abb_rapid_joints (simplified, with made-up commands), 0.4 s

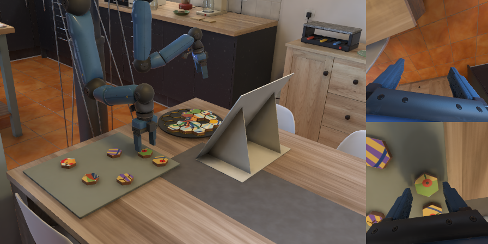R joints 8 8 101 0 -109 1, 475 -268 795, 0 0 -100, 15 99 0, 66. L joints 52 -9 132 0 -110 0, 276 466 864, 14 17 -97, -79 62 0, 94. Torso joints 640. Base. Camera 1376 -1329 1568, -51 75 -43, 82 57 3
T_ROB_R: MoveAbsJ [7.7,7.9,101.2,0.3,-109.1,0.8], v10, fine, tool0;
T_ROB_R: g_MoveTo 66.0;
T_ROB_L: MoveAbsJ [52.1,-8.7,131.7,0.1,-110.1,-0.1], v10, fine, tool0;
T_ROB_L: g_MoveTo 94.0;
Set_torso [640.0];
Set_base [0.0,0.0,0.0];

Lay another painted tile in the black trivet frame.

T_ROB_R: MoveAbsJ [7.6,7.4,98.2,0.2,-105.6,1.4], v60, fine, tool0;
Set_base [-0.1,0.0,0.0];
